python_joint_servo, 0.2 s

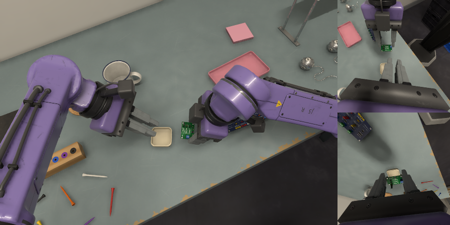R joints 50 44 138 116 25 119 143, 505 -152 909, 27 23 -94, -77 63 -7, 44. L joints 115 -4 41 47 34 -101 95, 547 -56 976, -39 -48 -78, -64 75 -14, 13. Torso joints 674. Camera 322 0 1448, 43 -21 -88, -56 -82 -8
right.servo_j([0.877, 0.775, 2.404, 2.029, 0.442, 2.070, 2.489])
right.gripper.move(0.044)
left.servo_j([2.009, -0.070, 0.713, 0.815, 0.593, -1.771, 1.663])
left.gripper.move(0.013)
torso.move(0.674)

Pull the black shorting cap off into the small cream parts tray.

right.servo_j([0.901, 0.792, 2.388, 2.040, 0.501, 2.032, 2.459])
right.gripper.move(0.034)
left.servo_j([1.903, -0.086, 0.737, 0.754, 0.663, -1.694, 1.728])
